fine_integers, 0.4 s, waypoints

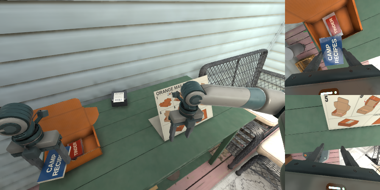R 440 -270 137, 0 -1 -100, 1 -100 1, 72. L 441 273 137, 0 0 -100, 1 -100 0, 84. Base. Camera 141 -18 651, 78 -18 -60, -22 -97 0
44021,-26995,13730,31364,183,-1,7212,44074,27276,13719,31410,113,-59,8436,0,0,0

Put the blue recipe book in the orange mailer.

43955,-27006,13767,31368,181,29,7212,44010,27262,13781,31431,110,-45,7458,-3493,4163,2054
